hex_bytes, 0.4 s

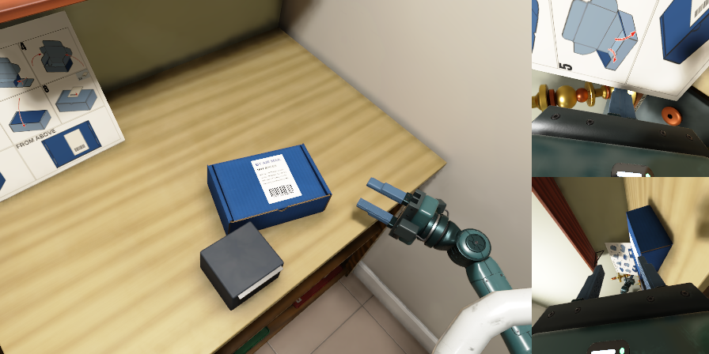R 292 637 439, -84 5 54, 2 100 -6, 60. L -602 673 378, -64 55 54, 41 84 -36, 0. Base. Camera 758, 10 80 59, 99 -13 0

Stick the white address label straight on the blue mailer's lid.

80080080080080080074694D8317A3800800800FFF800800800
